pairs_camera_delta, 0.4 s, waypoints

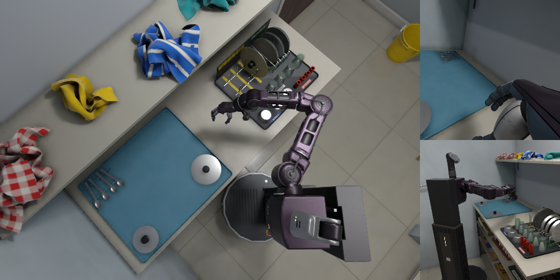R 49 -93 1150, -22 57 79, -95 -30 -5, 48, tips 13 9 104, 20 69 106, 6 70 106, -8 34 55, -19 34 49. Base. Camera 1290, 0 -21 -98

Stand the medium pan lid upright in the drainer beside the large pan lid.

position x=-41 y=+140 z=+8 rotation rx=-27.9 ry=-3.9 rz=+5.2 grip=-1 thumb thumb_x=+0 thumb_y=+0 thumb_z=+0 index index_x=+0 index_y=+0 index_z=+0 ring ring_x=+0 ring_y=+0 ring_z=+0 little little_x=+0 little_y=+0 little_z=+0 | base forward=+0 left=+0 turn_left=+0.0
